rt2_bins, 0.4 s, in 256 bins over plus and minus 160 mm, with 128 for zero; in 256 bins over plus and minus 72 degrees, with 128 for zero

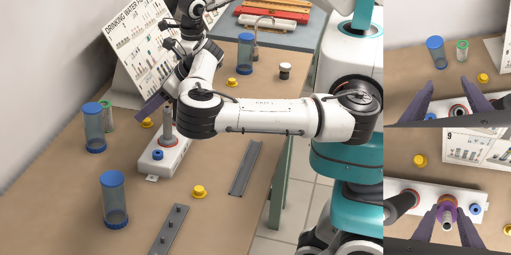R 525 -151 959, 0 0 -100, 1 -100 0, 42. L 578 76 1004, 66 1 -75, 1 -100 0, 64. Base. Camera 51 1238 1807, 27 -78 -56, -95 -32 0

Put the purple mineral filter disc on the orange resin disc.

0 128 128 131 128 128 128 138 128 128 128 128 128 128 128 128 128 128
